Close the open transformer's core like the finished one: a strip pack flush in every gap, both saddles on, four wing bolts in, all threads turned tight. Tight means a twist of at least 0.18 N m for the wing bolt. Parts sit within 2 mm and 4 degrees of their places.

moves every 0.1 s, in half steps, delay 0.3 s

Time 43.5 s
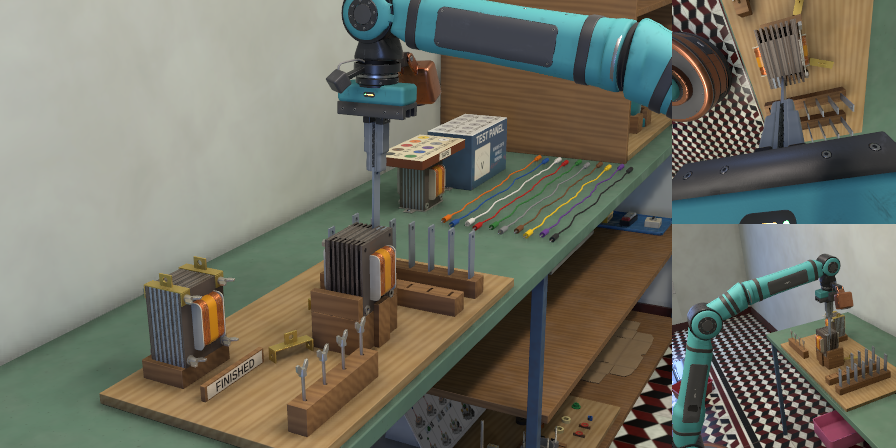C518 R513596601498600497414500551003

R501572497502500499500
R501564497505500497500
R499552496507500496500
R499534496
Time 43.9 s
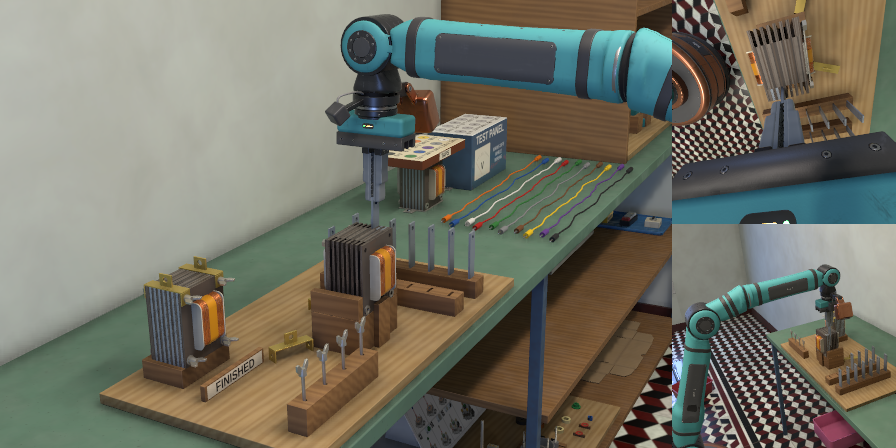C518 R513608600498600497414500551003

R499518496
R501506497502500499500
hold
R502498499
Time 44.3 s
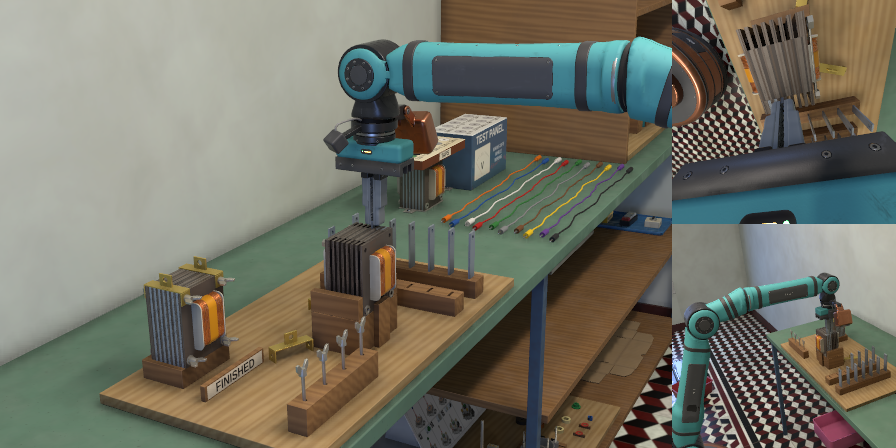C518 R512616600500600499414500551003

hold
R502496499501500502515
hold
hold
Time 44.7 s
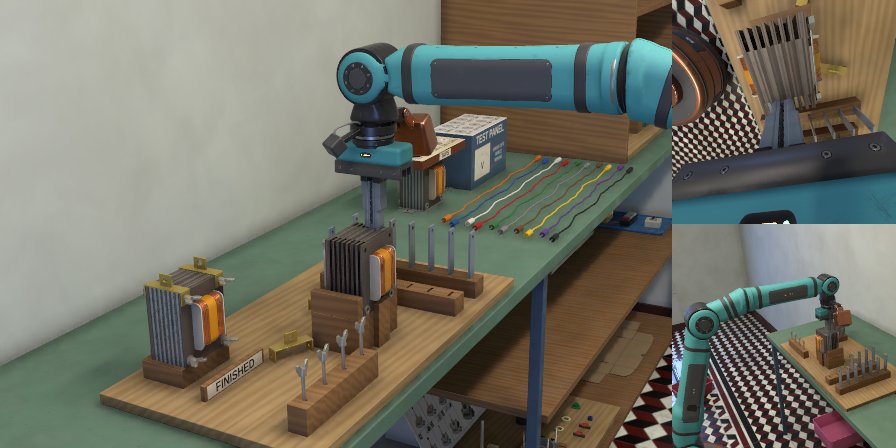C518 R512617600500600500414500551003

R503498501500500500500
R503494501
R506480508
R507466522
